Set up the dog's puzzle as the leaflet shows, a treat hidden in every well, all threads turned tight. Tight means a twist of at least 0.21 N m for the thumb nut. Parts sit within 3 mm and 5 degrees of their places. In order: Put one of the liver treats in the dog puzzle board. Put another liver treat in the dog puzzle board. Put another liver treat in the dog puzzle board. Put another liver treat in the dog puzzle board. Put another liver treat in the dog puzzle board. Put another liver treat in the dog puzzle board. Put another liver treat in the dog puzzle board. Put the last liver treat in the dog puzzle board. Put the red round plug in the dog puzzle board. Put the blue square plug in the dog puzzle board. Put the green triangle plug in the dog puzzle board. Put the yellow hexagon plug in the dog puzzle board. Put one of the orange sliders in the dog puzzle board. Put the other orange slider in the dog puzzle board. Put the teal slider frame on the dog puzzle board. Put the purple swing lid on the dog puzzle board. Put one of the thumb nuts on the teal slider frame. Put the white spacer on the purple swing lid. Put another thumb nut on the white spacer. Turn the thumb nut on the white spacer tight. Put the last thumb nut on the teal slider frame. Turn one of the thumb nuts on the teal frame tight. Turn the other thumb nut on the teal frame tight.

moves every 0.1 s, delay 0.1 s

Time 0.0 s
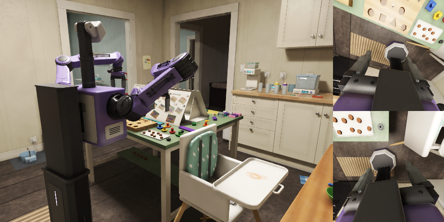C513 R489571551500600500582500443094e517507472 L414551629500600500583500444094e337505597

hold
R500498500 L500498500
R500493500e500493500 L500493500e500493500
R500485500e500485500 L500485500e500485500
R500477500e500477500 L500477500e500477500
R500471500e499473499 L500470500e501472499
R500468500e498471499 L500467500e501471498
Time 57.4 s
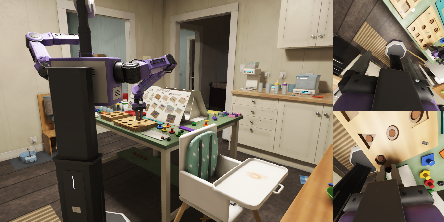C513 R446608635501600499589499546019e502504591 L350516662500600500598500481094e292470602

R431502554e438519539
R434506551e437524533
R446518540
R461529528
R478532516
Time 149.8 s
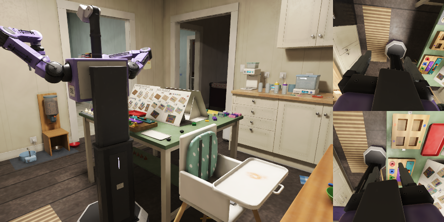C513 R375554687500600500555500584055e458486693 L276516630500600501577500564094e285470547

B532500509
B538500511
B543500514
B548501516
B553501519
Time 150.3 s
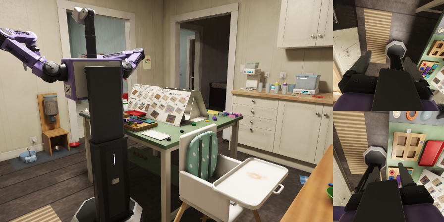C513 R358554700500600500551500586055e443486709 L261516640500600500574500567094e275470556

B558501519
B562501520
B566501522
B569501523
R499500500 L499500500 B571502525
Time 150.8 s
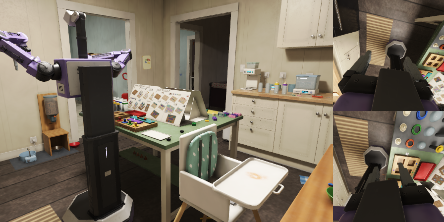C513 R327554721500600500545500589055e412486735 L236516653500600500569500572094e257470570

B573502526
B574502525
B575502524
B575502525
B575502524
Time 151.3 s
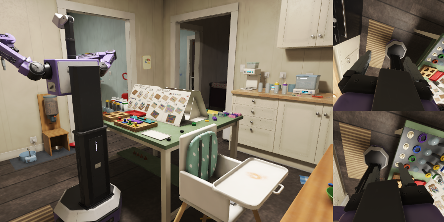C513 R288554743500600500536500593055e371486765 L203516667500600500562500579094e232470586

B574501524
B572501524
B570502524
B567502524
B564501521
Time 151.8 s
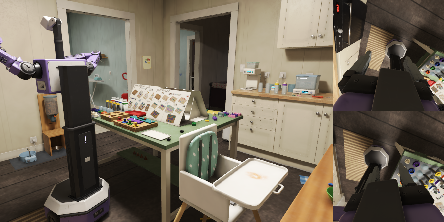C513 R248554761500600500527500596055e329486790 L170516677500600500554500584094e207470599

B560501519
B555501519
B550501517
R502499499 L502499499 B546501515
B541501514
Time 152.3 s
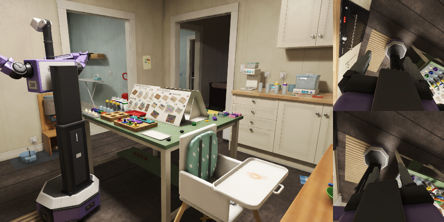C513 R216554772500600500521500598055e293486808 L144516684500600500549500587094e185470609

B535501511
B528500508
B522500506
B515500506
B509500505
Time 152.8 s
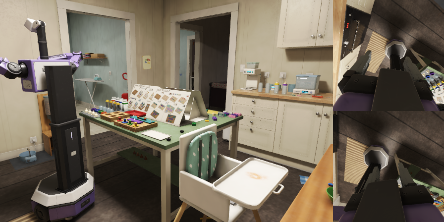C513 R199554778500600500517500598055e273486816 L130516687500600500546500589094e173470614

hold
hold
hold
hold
hold
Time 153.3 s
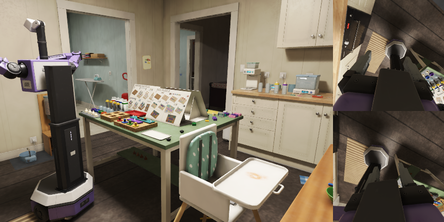C513 R198554778500600500517500599055e270486817 L129516686500600500545500589094e171470614

hold
B501500499
B504500495
B509500489
B514500481
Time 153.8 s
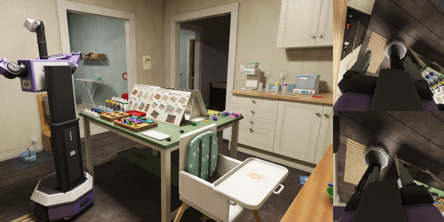C513 R197554778500600500517500598055e270486818 L129516687500600501546500589094e170470614

B520500474
L498501503 B525499468
R499501502 B530499461
B535498456
B540498451
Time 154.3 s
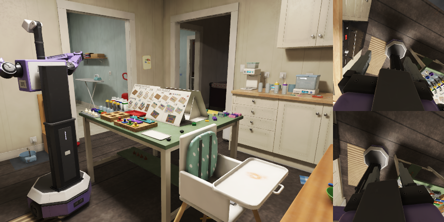C513 R197554792500600500528500596055e273486822 L118516709500600501555500583094e154470629

B544498446
R500501502 B548497442
L499500502 B552497436
R501500501 B556496432
R501500501 L501500503 B559496429
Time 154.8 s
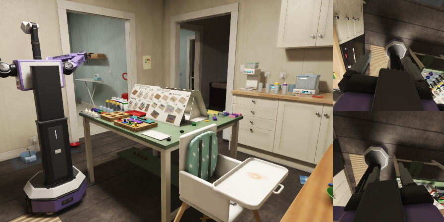C513 R199554817500600500548500588055e280487830 L105516753500600501572500570094e124470666

B562496425
B564495423
B567495418
B569495417
B570494416
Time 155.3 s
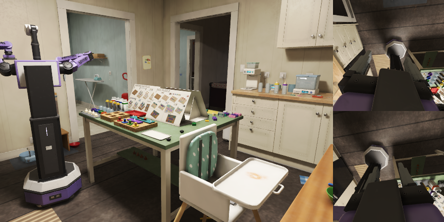C513 R211554850500600500571500570055e292487839 L102516815500600501589500546094e096470726

B570494414
B571494415
B571494415
B571494414
R502500500 B570494415
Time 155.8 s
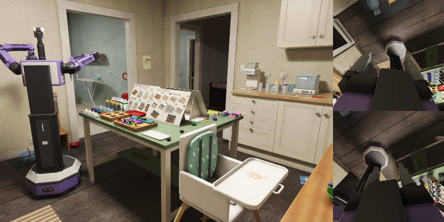C513 R235554880500600500590500544055e308487844 L120516882500600500599500516094e086470799

B569494417
B567494419
B565494422
B563495425
B561495429
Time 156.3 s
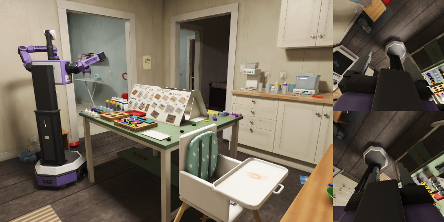C513 R265554901500600500599500515055e324487844 L157516938500600500599500485094e099470869

B558495431
B554496435
R500500499 B550496441
B546497446
B542497452
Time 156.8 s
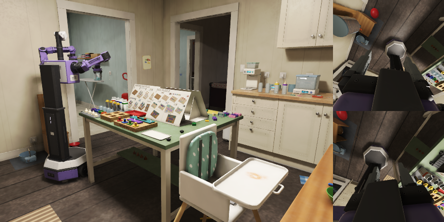C513 R294554911500600500599500490055e337487840 L199516973500600500592500461094e126470922

L498499498 B537498458
B532498464
B527498470
B522499477
R499499499 B517499484
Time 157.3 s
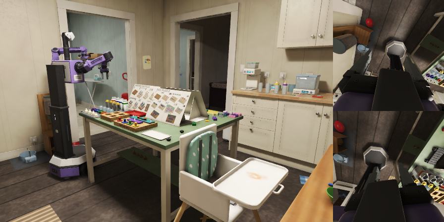C513 R312554912500600500597500474055e345487836 L228516989500600500585500447094e150470952

R498499500 L497499499 B512499489
B507499493
hold
hold
hold
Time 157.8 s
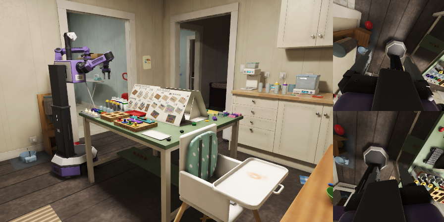C513 R316554914500600500596500472055e347486837 L233516992500600500583500445094e156470959

hold
hold
hold
hold
hold
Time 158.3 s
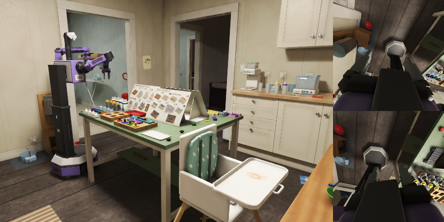C513 R316554913500600500596500472055e347486836 L233516992500600500583500445094e156470959

hold
B501500500
B504500499
B509500499
B515500499
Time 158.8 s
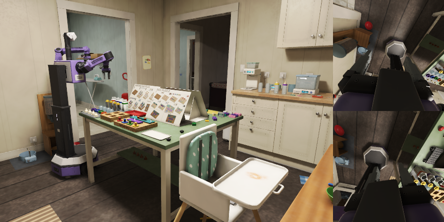C513 R317554913500600500596500471055e347486836 L234516992501600500583500444094e157470960

B520500500
B525500501
B530500501
B535501501
B540501500
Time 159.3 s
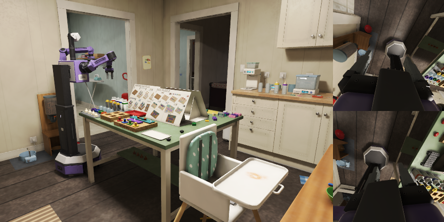C513 R326554921500600500595500469055e353486842 L245516999500600500581500442094e166470970

B545501497
B549501495
B553501494
B556501491
B560501489
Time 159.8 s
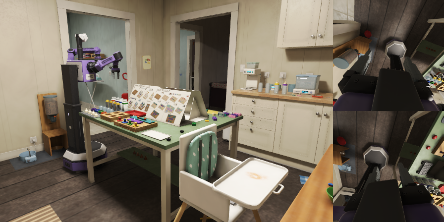C513 R342554940500600500594500466055e367486859 L264516999500600500580500440094e183470991

B563501488
B566500486
B569500484
B571500484
B573500485
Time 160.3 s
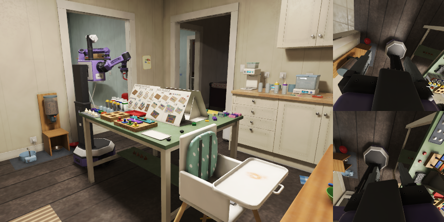C513 R365554962500600500593500462055e386486880 L291516999500600500577500436094e208470999

B574500483
B576499483
B576499483
B577499484
B577499485
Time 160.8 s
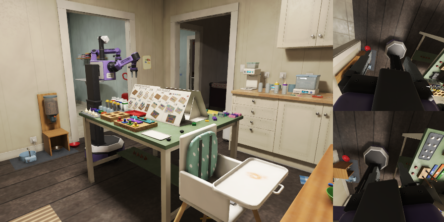C513 R394554986500600500590500457055e410486903 L325516999500600500573500432094e240470999

B576499484
B575499485
B574499485
B573499485
B571499486
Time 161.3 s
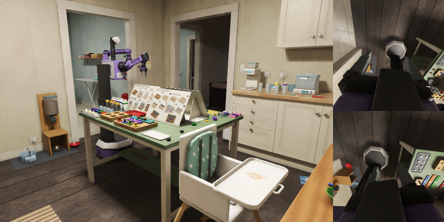C513 R424554999500600500588500452055e435486925 L360516999500600500569500428094e275470999

B569499487
B567500487
B564500487
B560499487
B557499487
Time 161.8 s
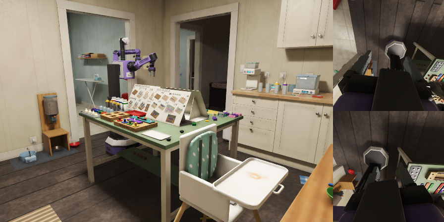C513 R452554999500600500585500448055e460486944 L393516999500600500566500425094e307470999

B553500490
B549500491
B544500490
B540500491
B536500493
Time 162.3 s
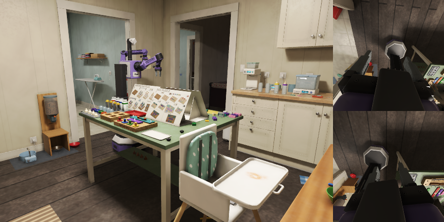C513 R473554999500600500583500445055e478486957 L418516999500600500563500422094e332470999

B531500493
B526500494
B520500496
B515500497
B510500498
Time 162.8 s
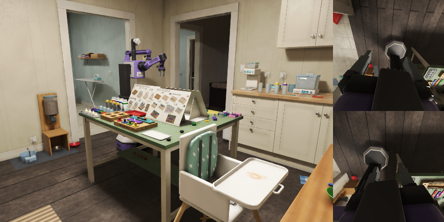C513 R485554999499600500582500443055e489486964 L431516999500600500561500421094e347470999

hold
hold
hold
hold
hold
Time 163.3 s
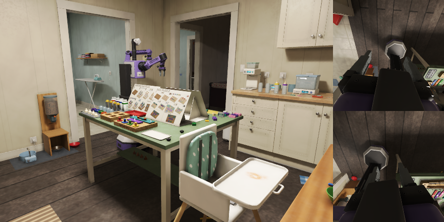C513 R486554999500600500582500443055e491486965 L433516999500600500561500421094e349470999

hold
hold
hold
hold
hold
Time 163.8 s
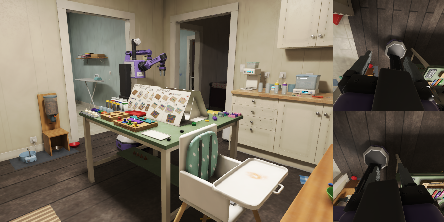C513 R486554999500600500582500443055e491486965 L433516999500600500561500421094e349470999

B503500497
B507500493
B511500488
B514500483
B518500479
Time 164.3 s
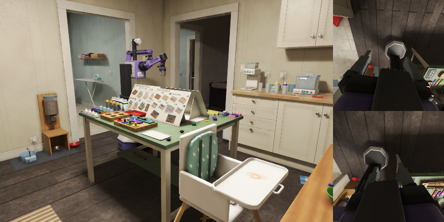C513 R489554999500600500581500441055e492486965 L438516999501600500560500420094e353470999

B522499475
L501500500 B526499470
B530499467
B534499465
L502501500 B537499460
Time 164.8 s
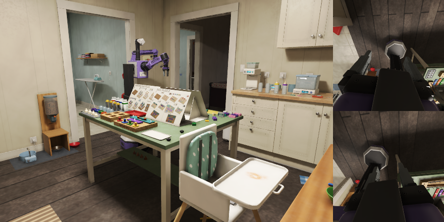C513 R502554999500600500574500433055e495486961 L461516999501600500551500414094e375470999

R501500499 B540498455
L501500499 B543498452
B547498450
R501501499 B550497447
L502500500 B553497442
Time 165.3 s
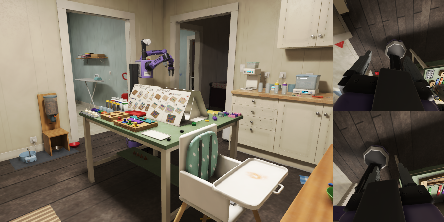C513 R522554999500600500561500421055e501486954 L500516999501600500535500406094e414470999

B556497440
B559497438
B561496433
B563496430
R500500498 B566495429
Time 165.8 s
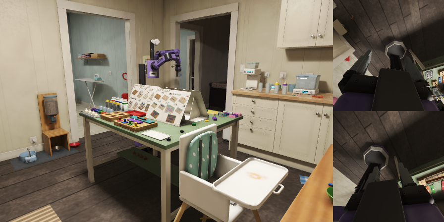C513 R546554999500600500541500409055e507486943 L552516999500600500512500401094e470470999

B568495428
B570495426
B571495424
B573494421
B574494420
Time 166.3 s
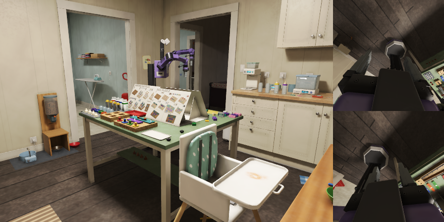C513 R568554988500600500514500401055e511486929 L606516999500600500485500401094e536470999

B575494420
B576494419
L499500498 B577494417
B577494417
B578493416
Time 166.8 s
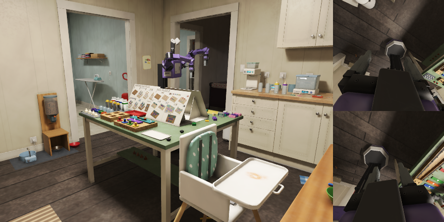C513 R583554951500600500484500401055e510486913 L651516999500600500455500411094e602470999

B578493416
B578493417
B577493419
B577493418
B576494419
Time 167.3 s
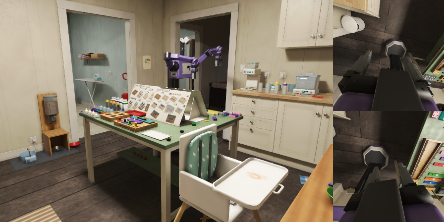C513 R586554911500600500454500411055e505486897 L679516976500600500430500429094e657470999

B575494421
B574494421
B574494422
B572494425
B570495427
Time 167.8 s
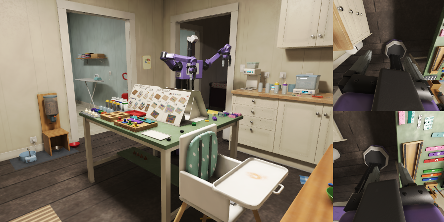C513 R576554873500600500429500429055e495486884 L685516908500600500412500453094e690470998

B568495429
B566495431
B564495433
L499499501 B562496437
B559496440
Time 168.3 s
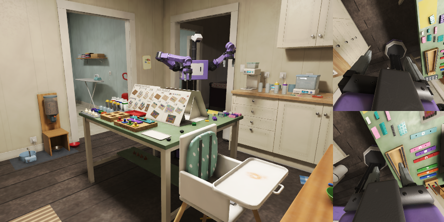C513 R558554843500600500413500451055e482486876 L672516847500600500402500479094e702470931

B557497442
B554497446
B551497449
B548498451
B545498456
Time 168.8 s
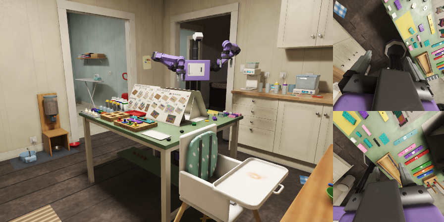C513 R538554822500600500404500472055e471487871 L650516801500600500400500501094e698470876

B541498458
B538499461
L500499502 B535499466
R501499501 L501499502 B532499469
B528499472
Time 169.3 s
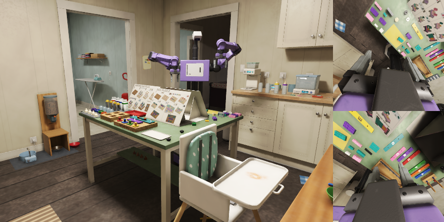C513 R521554811500600500401500487055e463487869 L629516772500600500401500517094e687470837

B524500478
B520500482
B516500484
R501500501 L502499502 B512500486
B508500490
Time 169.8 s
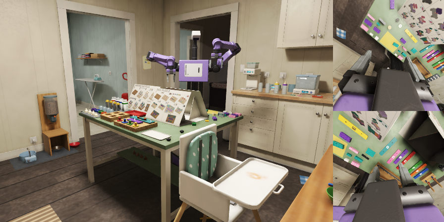C513 R512554805500600500400500495055e458486868 L616516758500600500403500525094e678470817

B505500493
hold
hold
hold
B502500504
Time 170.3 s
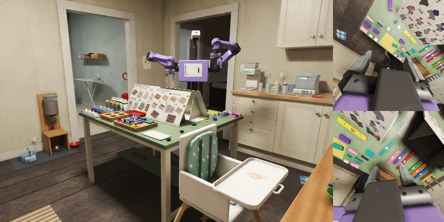C513 R511554804500600500400500496055e457486867 L615516756500600500403500526094e677470813

B507500517
B514500535
R501501497 L502501497 B521501552
R502501496 B525502563
B526502565
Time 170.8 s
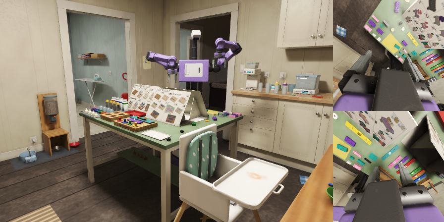C513 R518554791500600500401500486055e458486852 L626516754500600499401500515094e681470815

L502501500 B523501557
B518501543
B510501525
L497498503
R498499503 L497498502
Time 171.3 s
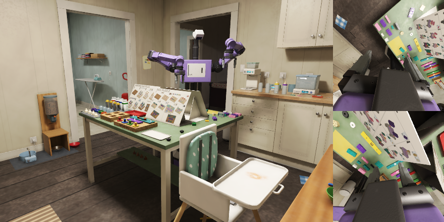C513 R533554772500600501405500470055e464486820 L646516753500600500400500500094e691470824

hold
hold
hold
L501501499
hold
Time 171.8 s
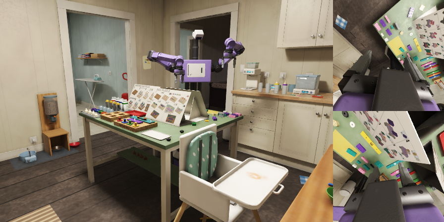C513 R532554773500600500404500471055e464486820 L645516753500600500400500500094e690470823

hold
R490500502 L495507499500500500460
R479500502 L491517496500501500460
R458500503 L482535492500505500461
R440500504 L473550490500509500500e495513476
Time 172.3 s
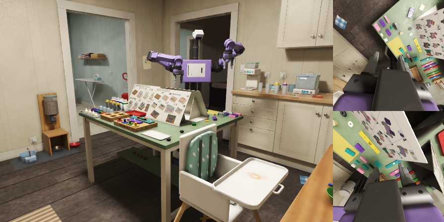C513 R528554773500600500404500471055e462487822 L643519752500600500400500501049e690470822

R432500505500501500500 L465562488500514500500e492518469
R434500505 L462567487500517500500e488521464
R449500504 L461570486500519500500e484524462
R465500503 L462571485499521501500e481526461
R481500502 L463572485499521501500e478529462
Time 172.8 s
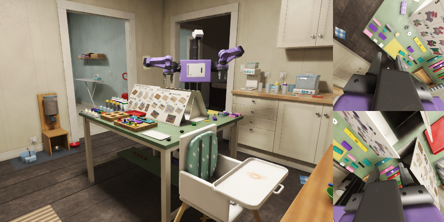C513 R504554775501600500404501471055e451502839 L629545747501600501402501521040e686477810

L463572485499521501500e475531462
R497500500 L462572486499521501500e472535463
L461571485499521501500e468538464
L461572486499521501500e466541467
L461571485499521501500e463544470
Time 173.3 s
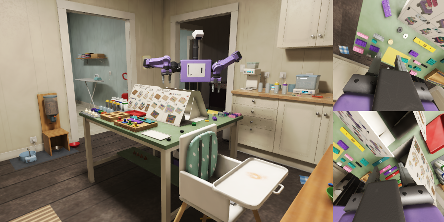C513 R501554775500600500404500471055e450506842 L614574741501600501413500549040e675490794

L461572486499520501500e461547474
L462571486499519501500e459550478
L467566488499515501500e460548483
L473558490499510500500e465543489
L482545494499506500500
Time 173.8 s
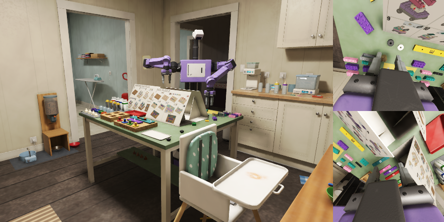C513 R501554775500600500404500471055e450505842 L599603735500600501428499570040e658509783

L490531497
L496517498
hold
hold
hold
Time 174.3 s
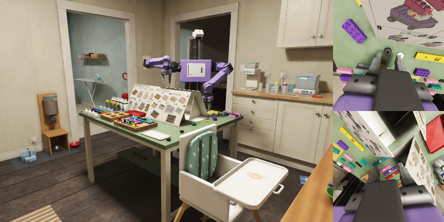C513 R501554775500600500404500471055e450505842 L596613734500600500431500572040e651518782

L500500500
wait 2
L502508501
L503516501
L504529502
L504535502500499501500
L503534502
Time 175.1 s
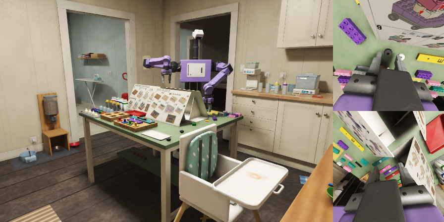C513 R501554775500600500404500471055e450505842 L596617734500600500431500572040e651520782

L502526501e497519502
L500514500499500500500
hold
hold
hold
